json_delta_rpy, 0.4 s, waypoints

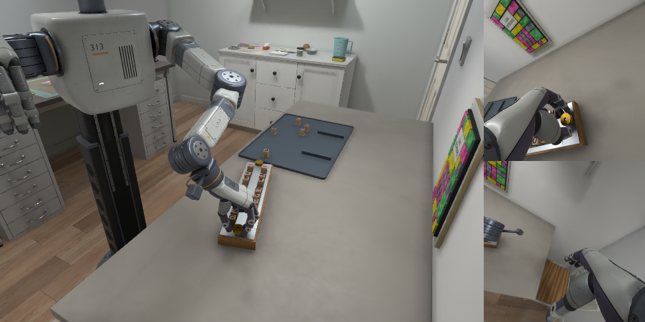R 469 -329 1261, 0 0 -100, 100 0 0, 96, tips 15 -12 123, 21 106 124, 4 106 125, -13 107 122, -28 104 102. L 634 -9 915, 0 -1 -100, -71 -71 1, 24, tips 15 -28 125, 24 -66 126, 6 -68 126, -10 -40 66, -22 -39 60. Base. Camera 1028 -414 1434, -59 63 -50, 73 69 1

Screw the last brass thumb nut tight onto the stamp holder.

{"right": {"position": {"x": 0.0, "y": 0.9, "z": 0.4}}, "left": {"position": {"x": -0.6, "y": 0.7, "z": 0.0}, "rotation": {"roll": 0.4, "pitch": 0.0, "yaw": -18.5}, "grip": 0.05, "thumb": {"thumb_x": 0.5, "thumb_y": -8.8, "thumb_z": -1.7}, "index": {"index_x": -0.3, "index_y": 5.3, "index_z": -1.2}, "middle": {"middle_x": 0.1, "middle_y": 5.2, "middle_z": -1.4}, "ring": {"ring_x": 0.0, "ring_y": -0.5, "ring_z": -1.0}, "little": {"little_x": 0.2, "little_y": 0.0, "little_z": 0.1}}, "base": {"forward": -0.2, "left": 0.7, "turn_left": 0.0}}
